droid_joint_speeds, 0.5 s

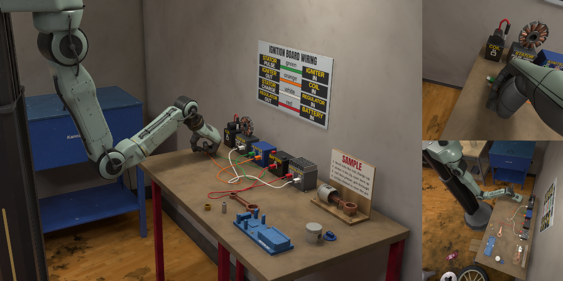R joints -26 10 109 7 -84 28, 537 302 8, -18 34 -92, 98 15 -14, 0, tips 23 44 127, 25 65 128, 8 52 86, -13 48 77. Torso joints 564. Base. Camera 217 -1505 734, 18 92 -35, 98 -19 0

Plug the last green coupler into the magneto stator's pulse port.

[-0.03, -0.09, 0.15, -0.02, -0.06, 0.04, 1.00, -0.002, -0.008, 0.007, -0.004, 0.018, 0.007, -0.002, 0.000, 0.009, 0.000, 0.000, 0.008, 0.000, 0.000, 0.000, 0.000]
